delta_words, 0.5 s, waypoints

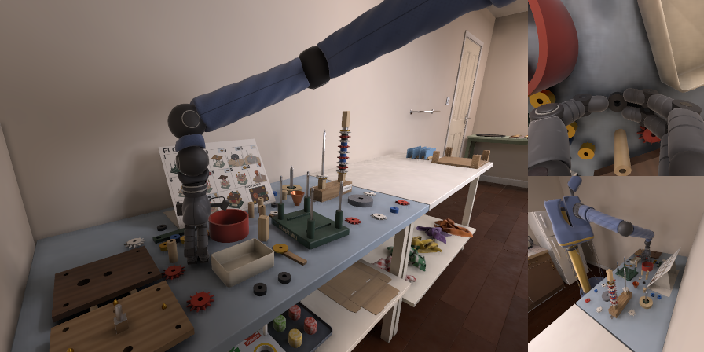R -179 375 582, 0 100 -1, 15 -1 -99, 20, tips 0 -23 158, 15 20 160, -15 21 160. Base. Camera 376, 0 25 97, 100 1 0

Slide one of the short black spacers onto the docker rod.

R up 10 tipaway 0 close 15t500503499i500499499m500497500 B500500500
